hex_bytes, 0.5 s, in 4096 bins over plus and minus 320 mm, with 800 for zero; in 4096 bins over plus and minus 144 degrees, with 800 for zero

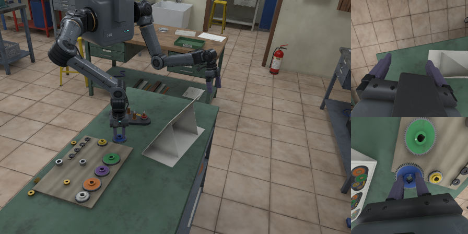R -220 932 1237, 0 100 0, -98 0 -20, 32. L 311 805 1623, 27 94 -21, -61 0 -79, 94. Base. Camera 1031, 4 54 84, 100 -8 0

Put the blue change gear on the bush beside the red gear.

50A6E77838018007B4FFF800800800800800800000800800800
